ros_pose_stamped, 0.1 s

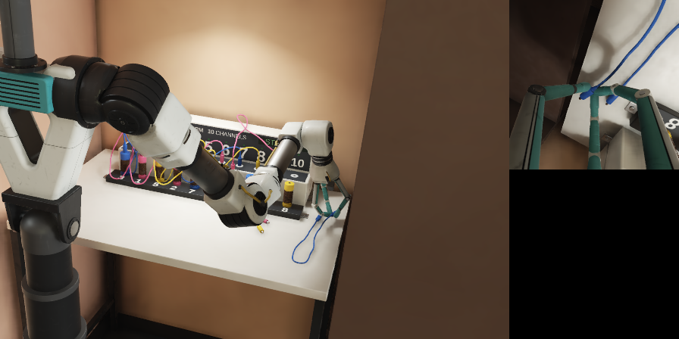R 613 -569 34, 22 -22 -95, 17 97 -19, 6, tips 0 -13 198, 1 5 195, -8 5 196. Base. Camera -886 -646 864, 88 19 -43, 25 -97 8
pose: {position: {x: 0.6133, y: -0.5686, z: 0.0344}, orientation: {x: 0.073, y: 0.985, z: -0.103, w: 0.121}}
gripper: {position: 0.0060}
thumb: {thumb_x: 0.0000, thumb_y: -0.0133, thumb_z: 0.1976}
index: {index_x: 0.0012, index_y: 0.0055, index_z: 0.1951}
middle: {middle_x: -0.0077, middle_y: 0.0052, middle_z: 0.1963}
base: {forward: 0.0000, left: 0.0000, turn_left: 0.000}

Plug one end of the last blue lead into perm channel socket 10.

pose: {position: {x: 0.5955, y: -0.5675, z: 0.0576}, orientation: {x: 0.182, y: 0.965, z: -0.082, w: 0.171}}
gripper: {position: 0.0079}
thumb: {thumb_x: 0.0000, thumb_y: 0.0055, thumb_z: 0.1907}
index: {index_x: -0.0118, index_y: -0.0066, index_z: 0.1880}
middle: {middle_x: 0.0111, middle_y: -0.0063, middle_z: 0.1876}
base: {forward: -0.0001, left: -0.0002, turn_left: 0.000}
